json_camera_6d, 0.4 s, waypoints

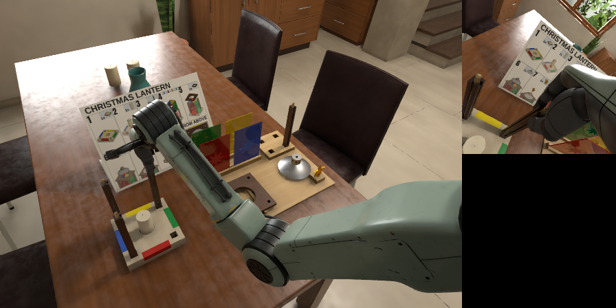R -227 29 823, -1 71 70, -47 -62 63, 3, tips 21 40 148, 23 71 150, 8 54 76, -13 52 67. Base. Camera 809, 1 -72 -69
{"arm": {"position": [-0.227, 0.029, 0.823], "rotation": [-0.884, 0.322, -0.339, -0.468, -0.624, 0.626], "gripper": 0.003, "thumb": [0.021, 0.040, 0.148], "index": [0.023, 0.071, 0.150], "middle": [0.008, 0.054, 0.076], "ring": [-0.013, 0.052, 0.067]}, "base": [0.000, 0.000, 0.000]}

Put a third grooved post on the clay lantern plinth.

{"arm": {"position": [-0.226, 0.045, 0.836], "rotation": [-0.884, 0.324, -0.337, -0.467, -0.632, 0.618], "gripper": 0.000, "thumb": [0.026, 0.062, 0.140], "index": [0.026, 0.047, 0.141], "middle": [0.008, 0.054, 0.076], "ring": [-0.013, 0.052, 0.067]}, "base": [0.000, 0.000, 0.000]}
